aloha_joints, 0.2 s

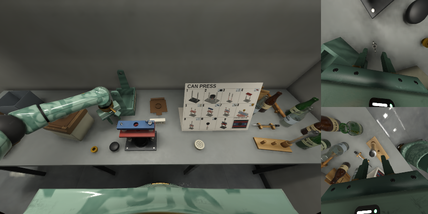R joints 105 84 -115 57 -109 94 -117, 340 -709 1013, -1 1 -100, -87 50 1, 38. L joints 62 44 -81 85 94 -88 -71, 479 277 853, 0 0 -100, -66 75 0, 40. Torso joints 397. Base. Head 0 52. Camera 122 0 1427, 62 0 -78, 0 -100 0
[1.082, 0.775, -1.412, 1.480, 1.643, -1.540, -1.241, 0.36, 1.832, 1.471, -2.009, 0.994, -1.906, 1.647, -2.045, 0.34, 0.397, 0.000, 0.000, 0.000, 0.000, 0.899]

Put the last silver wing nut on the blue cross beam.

[1.033, 0.737, -1.411, 1.404, 1.584, -1.469, -1.294, 0.36, 1.832, 1.472, -2.009, 0.994, -1.906, 1.647, -2.045, 0.34, 0.397, 0.000, 0.000, 0.000, 0.001, 0.900]
